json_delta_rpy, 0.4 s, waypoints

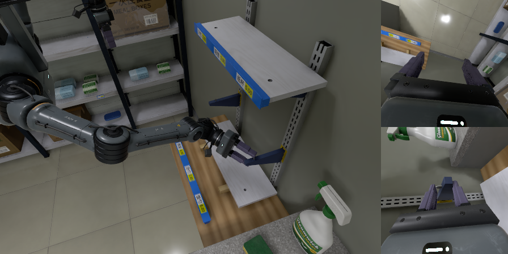R 685 -623 267, 46 -86 -21, -34 5 -94, 39. L 391 33 544, 0 0 -100, 0 100 0, 94. Base. Camera 326 -985 954, 25 65 -72, 90 -44 -8

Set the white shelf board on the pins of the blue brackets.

{"right": {"position": {"x": 0.0, "y": 0.0, "z": -1.0}, "rotation": {"roll": 0.0, "pitch": 0.3, "yaw": 0.0}, "grip": 0.77}, "left": {"position": {"x": 0.0, "y": 0.0, "z": -0.3}}, "base": {"forward": -0.1, "left": 0.0, "turn_left": 0.0}}
